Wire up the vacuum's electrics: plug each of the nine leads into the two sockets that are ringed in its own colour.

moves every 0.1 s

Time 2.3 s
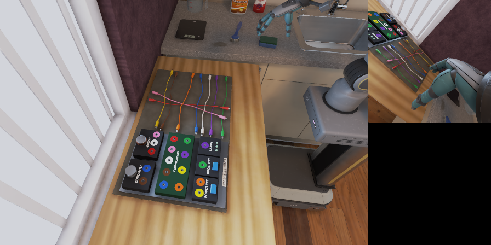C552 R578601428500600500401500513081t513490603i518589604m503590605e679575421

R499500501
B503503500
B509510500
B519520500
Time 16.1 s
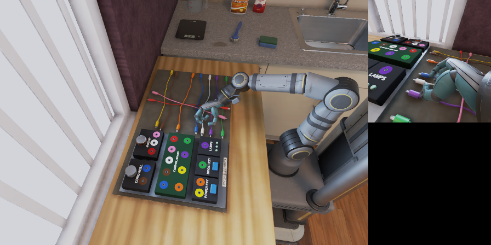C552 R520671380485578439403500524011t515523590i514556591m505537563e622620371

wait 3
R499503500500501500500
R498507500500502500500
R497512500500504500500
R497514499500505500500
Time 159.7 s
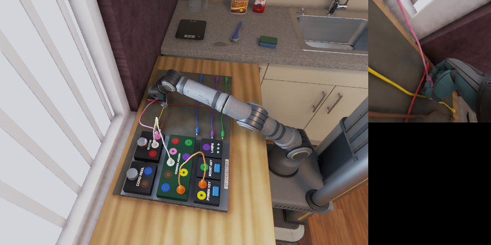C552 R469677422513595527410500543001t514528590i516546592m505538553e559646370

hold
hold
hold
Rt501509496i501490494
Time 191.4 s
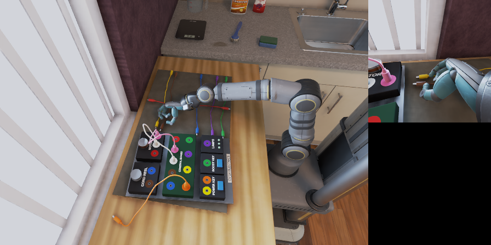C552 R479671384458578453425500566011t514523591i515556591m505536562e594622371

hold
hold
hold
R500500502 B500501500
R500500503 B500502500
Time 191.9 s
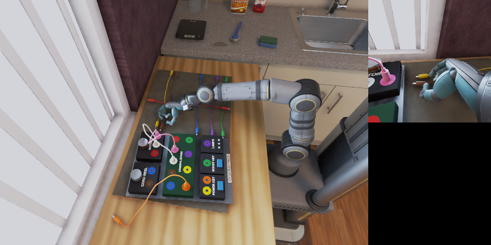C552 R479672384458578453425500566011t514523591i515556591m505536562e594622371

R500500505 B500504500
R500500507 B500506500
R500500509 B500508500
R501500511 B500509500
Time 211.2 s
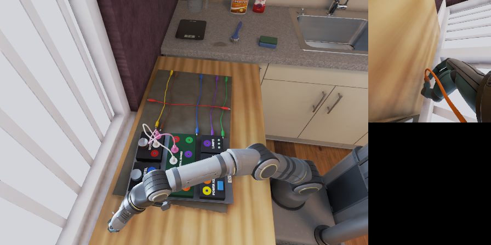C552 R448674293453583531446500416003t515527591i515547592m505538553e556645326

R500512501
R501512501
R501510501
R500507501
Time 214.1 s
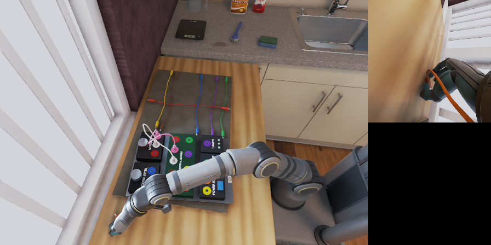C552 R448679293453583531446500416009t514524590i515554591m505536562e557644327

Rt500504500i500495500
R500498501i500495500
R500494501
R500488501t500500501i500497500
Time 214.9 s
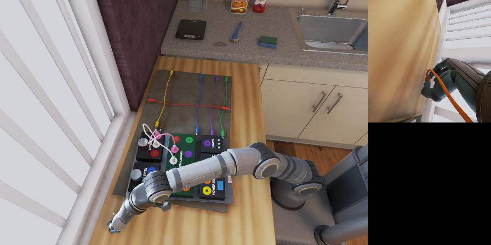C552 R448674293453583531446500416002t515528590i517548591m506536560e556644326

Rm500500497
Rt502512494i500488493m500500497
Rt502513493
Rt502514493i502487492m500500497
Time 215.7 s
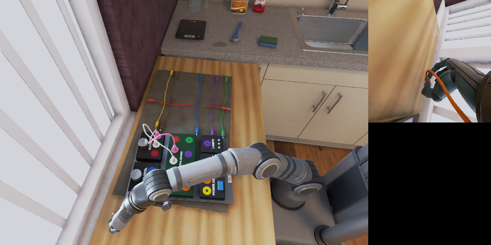C552 R449672293454584530445499417001t514528591i517548592m506537554e557644326

R526465501485508491500
R532457501482509490500
R535453501481510489500
R536451501481510489500
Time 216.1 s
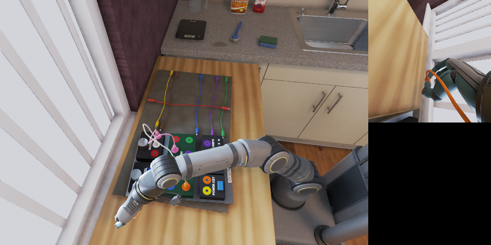C552 R457662293463591519438492422002t513528591i517548592m506537553e562638329

R536452501480510488500
R536454502480510488500
R537457505480510488500
R537463509480510488500
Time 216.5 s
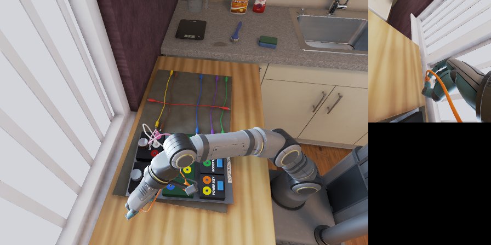C552 R469647292477597502428484433002t513528591i517548592m506537553e569632331

R538470515480510488500
R539478521481510488500
R540485526481510488500
R540491530481510488500
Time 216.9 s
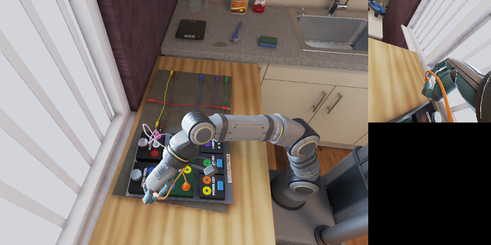C552 R484636297490597479417480448002t513528591i517548592m506537553e581625336

R540496534480511488500
R541499537480511488500
R542501538480511488500
R542501538480510488500
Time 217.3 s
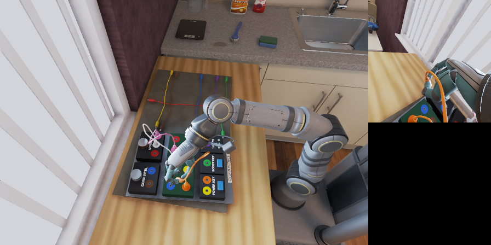C552 R496635306497592461410481461002t513528591i517548592m506537553e597620334

R541502537480510488500
R538504535480510489500
R535510530480510489500
R529522523481509489500
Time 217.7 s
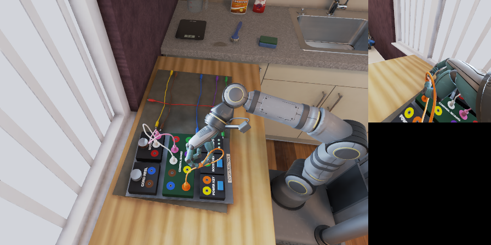C552 R512637318502579439403486478002t513528591i517548592m506537553e607619328

R522537516481509488500
R515548508482509488500
R508553501483509489500e503501494
R503548497486507491500
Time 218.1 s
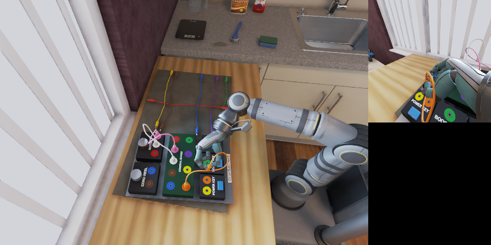C552 R518650321504563423401495490002t513528591i517548592m506537553e611620325

R501538497490505494500
R500525498494503496500
R500513499497502498500
hold
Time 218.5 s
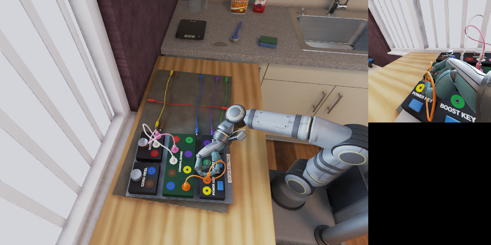C552 R518660320504555417400500496002t513528591i517548592m506537553e610620326

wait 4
R499500500
hold
hold
R499502501501500499500
R499505501501500498500
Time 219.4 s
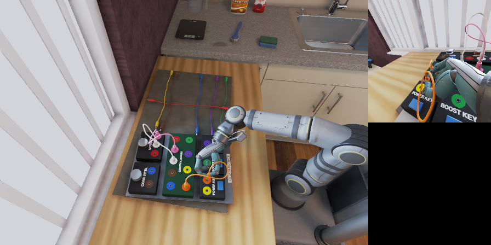C552 R518660320503555417400500496002t513528591i517548592m506537553e610620326

R499507502501500497500
R500508502501500497500
R500507501
R499505501
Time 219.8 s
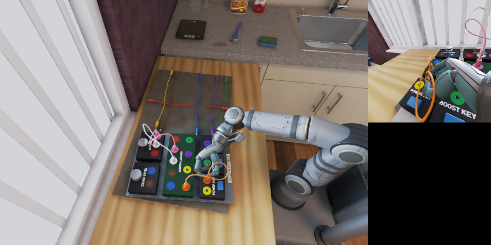C552 R518662320505556417400503496002t513528591i517548592m506537553e609620326

R499504500
R499503501
R499503501
R499503501
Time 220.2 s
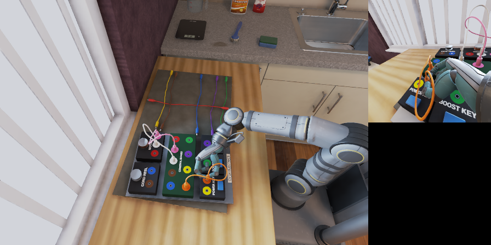C552 R518663320505556418400503496002t514528591i517548592m506537553e609620327

R499503500
hold
hold
hold
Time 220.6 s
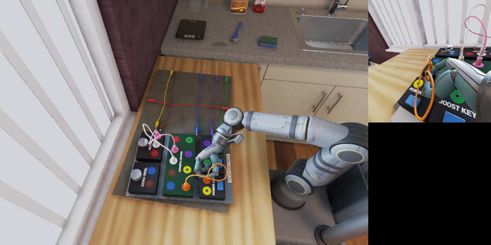C552 R518664320505556418400503496002t514528591i517548592m506537553e609620327

R499502501500500499500t503516491i502484490
Rt503521487i503480485
R499503501t504522486i504479484
R500504500
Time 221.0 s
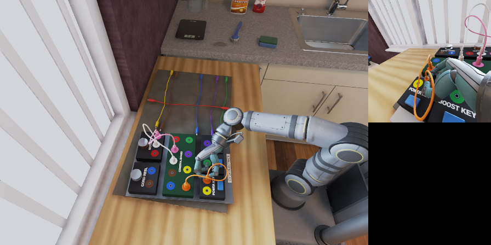C552 R518664320505556418400504496002t515528591i516548592m506537553e608620327

R500505500m500500499
R501506500
R501506500
R501506500
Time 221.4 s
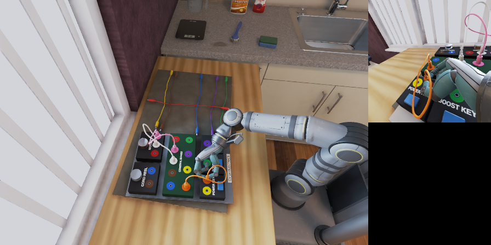C552 R518665321505556418400504496002t517528591i515548593m506537553e608620327

R501506499
R501507499
R501508500
R501508500
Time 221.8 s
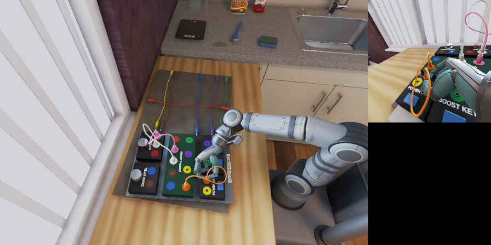C552 R518666320505556418400503496001t518529591i515548593m506537552e608620327

R501509500
R501508500
hold
hold
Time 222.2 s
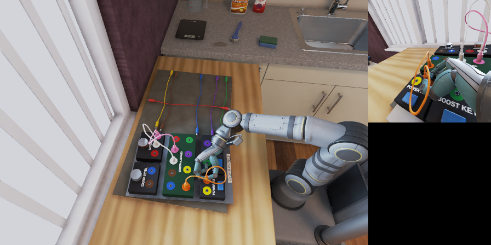C552 R518667321505556418400503496001t521530591i515548593m506537552e608620328

R502506499
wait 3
R502506500
R503506500
R504508500
R505509500
hold
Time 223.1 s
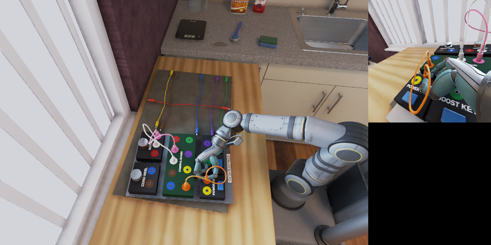C552 R518667321505556418400503496000t521530590i515549593m506537552e608620327

hold
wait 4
R501502500t498511494i503487492
R500500500t500499500i500499500
R499499500i500501500
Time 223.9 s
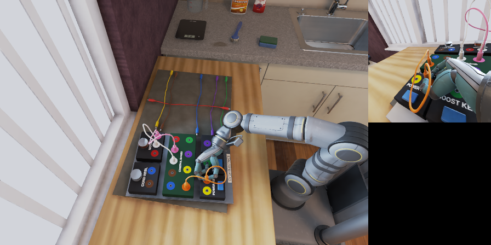C552 R518668321505557418400504496000t521531590i515549593m506537552e608620327

Rt500498500i500502500
R500496500t500498500i500502500
R500492501t500497500i500503500
R500488501t500496500i499504500
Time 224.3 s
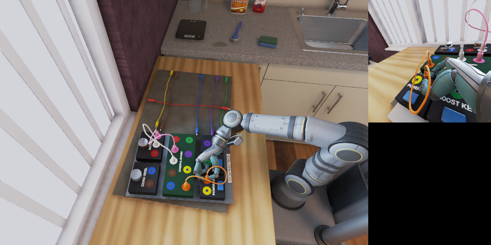C552 R518667321506556418400504496004t521528590i515552593m506537552e608620327

R500487501m500500501
R500486500t497499500i500501499m500499505
R500487499t495500501
Ri500499499m500500505
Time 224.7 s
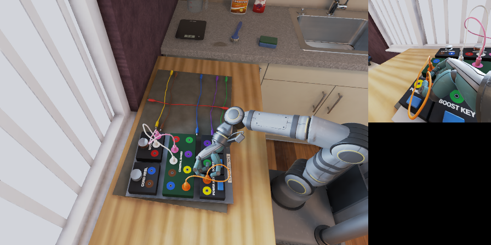C552 R518662320506557418400504496007t519526590i514555593m506536556e609620326

R500496500t496500500i500499499m500500505
Rt498500500m500500505
hold
hold
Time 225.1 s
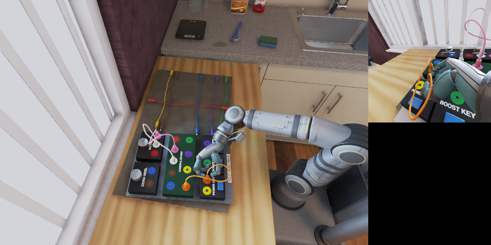C552 R519661320506556418400504496007t515526591i515554592m506536562e610620326

R499501500t500504500i501495500
R499503499
R499503498i501495500
Rt500502500i499500500
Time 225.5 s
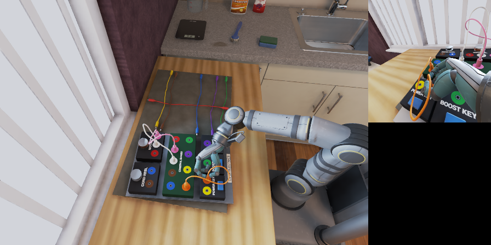C552 R518662320506556418400504496001t515529591i516549592m506536562e609620326

Rt499502500i499501500
Rt500501498i501496498
R500501501t500506496i502490495m500500498
R500502501i502491496m500500497
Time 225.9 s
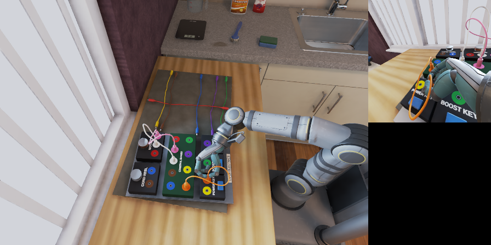C552 R518662320506556418400504496000t515531589i516546590m506536561e610620326

R500503501t501505498
Ri500495499m500500497
R499504501i500496499m500500497
Rt500504499
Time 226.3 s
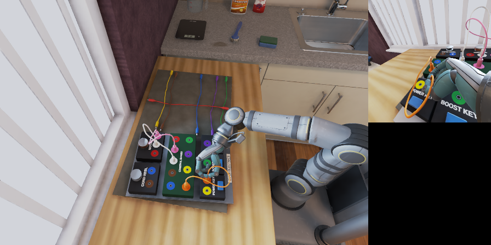C552 R518662320505557418400504496000t516532589i516543589m506537557e610620326

Rm500500497
R500504501t499503499i500498500
Rt499502500i500499501m500500497
Rt499501500i500500501m500501498
Rm500501500
Rt499500500m500500502
Ri499501502m500500503
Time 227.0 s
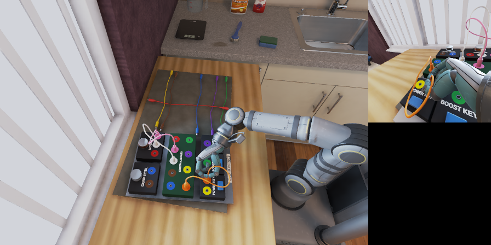C552 R518662320505557418400504496000t515531590i516543590m506537555e610620326

R499505501m500499504
hold
R499506502t499500501m500500503
R499507502
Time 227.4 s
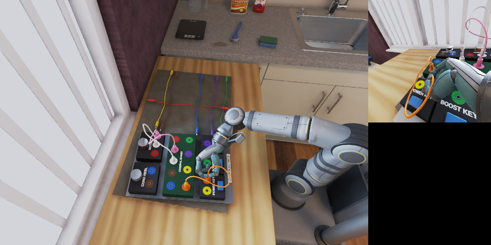C552 R518662320505557418400503496000t515531590i516543590m506536559e609620326

R499508501
R499508501m500500501
R499509501t499500500
R499509501m500500501
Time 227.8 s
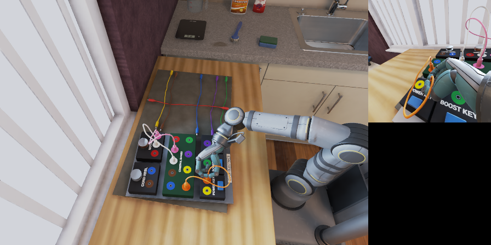C552 R518663320505557418400503496000t516530590i516542589m506537560e609620326

R499510501
Ri499503503
hold
hold
R500504501i499504503m499500501
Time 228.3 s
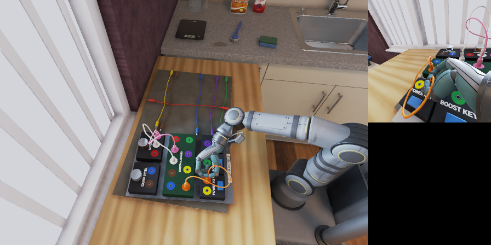C552 R518663320505557418400503496000t516529590i517542588m506537560e609620326

R500500501t499498501i499508504
R500499500t499495501i498512504m500500502
R499499501t499493501i498512503
R499498504i498511502m500500501
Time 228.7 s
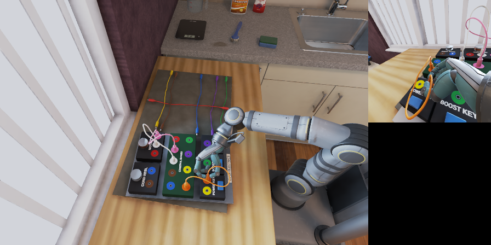C552 R518663320506557418400504496006t515526591i515552592m505537562e609620326

R499494508t499497500i499505500
R499490512i500502500
R498488515i500499500
R498489514i500499500
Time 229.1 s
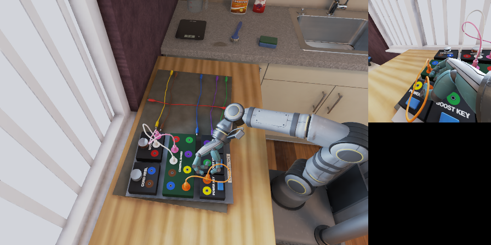C552 R518660323506556418400504496011t514523591i514556592m505537562e609620327

R499491512
R499494507
R499497504
hold
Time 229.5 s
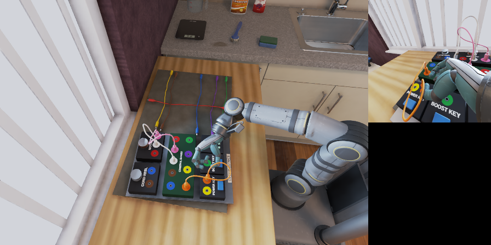C552 R518658326506556418400504496011t514523591i514556592m505537562e608620328

hold
R500503498t500503500i500497500
R501506495t501504499i501496499
R501508492t500502500i500498500
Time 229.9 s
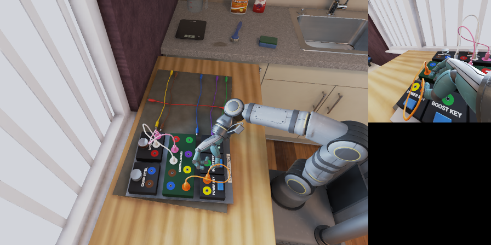C552 R518659325506556418400504496007t514525590i515553591m505537562e608620328

R502509491t501503498i501496498m500500499
R501507491t501507497i501492497m500500497
R501505492t500499500i500499500m500500501
R500503494t500498501i500503501m500500501
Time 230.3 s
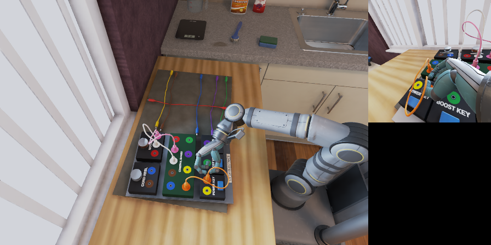C552 R518661322506556418400504496002t515528589i515549590m505536561e609620327

R500501497i499505502
hold
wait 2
R500500500t500505500i501495500
R500500499
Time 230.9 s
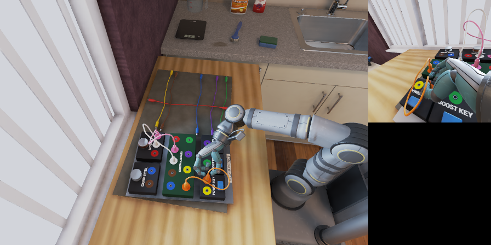C552 R519661321506556418400504496006t515526590i515553592m505536562e609620326

hold
Rt500498500i500499500
Rt500502498i500496497m500500499
Rt500499500i500499500m500500501
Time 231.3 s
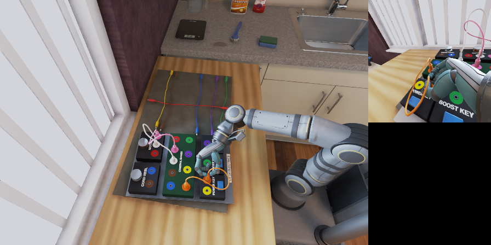C552 R519661321506556418400504496001t515529590i515548591m505536562e610620326

R500501501t500501499i500497499m500501500
R500502501t501506497i501493497m500500498
R499503500t501511495i502489494
R499503499t501509497i502492496m500500497
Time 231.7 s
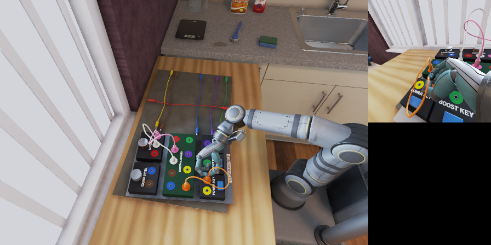C552 R519661321506556418400504496000t515530589i516547591m505537561e610620326

R499503498m500500497
R499504498
R499503498t500506498i499493497m500500497
Rt499504499i498495498
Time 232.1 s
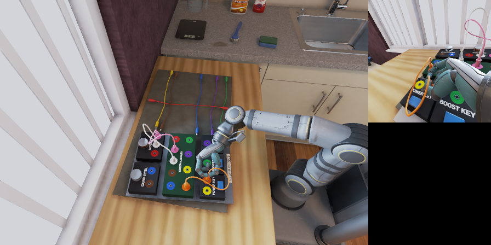C552 R519662320505556418400504496000t516532589i518545591m505537557e610620326

Rt499503499i498497499m500500497
Rt500502500
Rt500501500i500498500m500501498
Ri500499500m500500501
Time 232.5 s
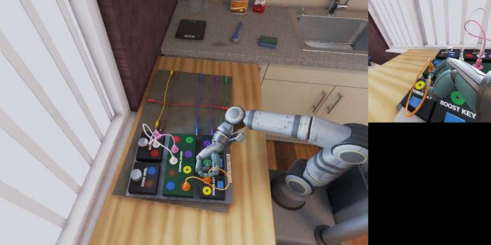C552 R518661320505556418400504496000t515531589i516545591m505537554e610620326

R500504500t500500501m500500502
R499505499i500500501m500499503
R499506499m500500503
R499507499m500500503
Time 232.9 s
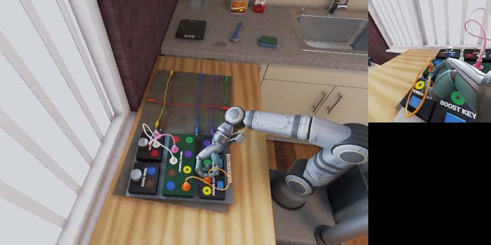C552 R518662320505556418400503496000t515530590i516544590m505536557e610620326

R499508499
R499508499m500500502
R499509498i499502502
R499510499
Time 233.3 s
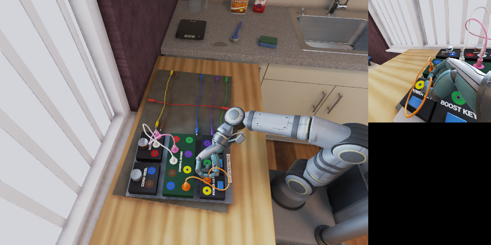C552 R518662319505557418400503496000t516529591i516543589m505537560e609620326

R499510499
R499510500
Rt499503499i500501502
Rm500500499
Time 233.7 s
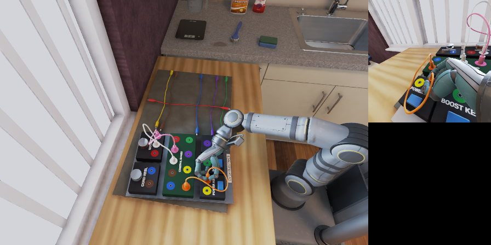C552 R518665319506557418400504496000t516530591i516546591m505537560e609620327

hold
Rt499502499i500499500
Rt499501499
hold
Rm500500501
R500500501t498499500i499502500
R500499501t499496500i499507500m500500502
Rt499494500i499509500m500500502
